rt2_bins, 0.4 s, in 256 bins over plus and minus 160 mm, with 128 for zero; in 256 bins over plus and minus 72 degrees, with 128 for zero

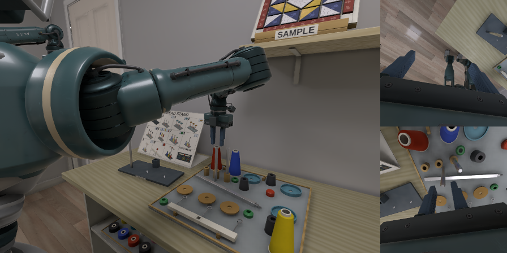R 518 -394 985, 1 1 -100, -45 -89 -1, 30. L 494 308 1231, 0 0 -100, 0 -100 0, 110. Base. Camera -224 -430 1217, 96 20 -22, 20 -98 -1

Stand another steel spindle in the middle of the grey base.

0 128 130 97 127 129 128 185 128 128 128 128 128 128 0 128 128 128
